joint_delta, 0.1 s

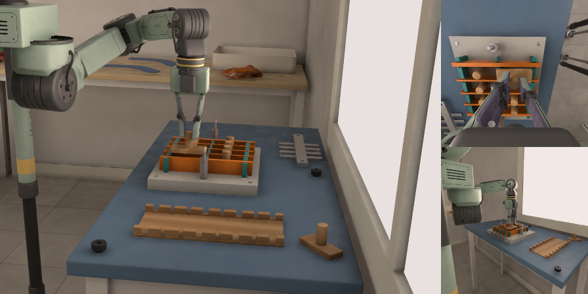R joints -80 102 69 132 -113 -97 33, 546 61 122, 0 0 -100, -100 -1 0, 18. Torso joints 603. Base. Camera 728 -1208 468, -8 95 -29, 99 9 4

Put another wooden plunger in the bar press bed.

R500496504503505501501491 B500500500
